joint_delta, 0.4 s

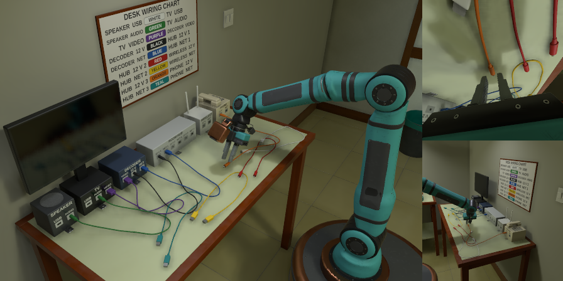R joints 43 0 118 33 65 -103, 545 -300 38, 35 35 -87, -70 71 0, 22. Base. Camera 723 928 915, -8 -84 -54, -100 9 0

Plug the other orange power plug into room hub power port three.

R508511516529489462500 B500500500
